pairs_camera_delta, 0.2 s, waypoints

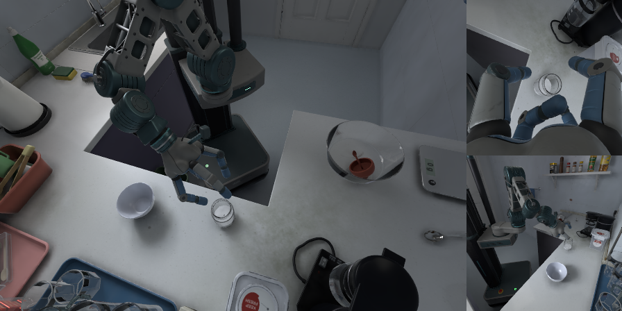R -51 81 562, 63 66 41, -62 74 -25, 71, tips 0 -45 158, 70 0 157, 0 45 157, 23 0 98. Camera 1450, -8 -52 -85

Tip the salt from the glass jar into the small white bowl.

position x=-32 y=+13 z=+10 rotation rx=-7.6 ry=-1.7 rz=-2.3 grip=+1 thumb thumb_x=+0 thumb_y=+0 thumb_z=+0 index index_x=+0 index_y=+0 index_z=+0 middle middle_x=+0 middle_y=+0 middle_z=+0 ring ring_x=+0 ring_y=+0 ring_z=+0
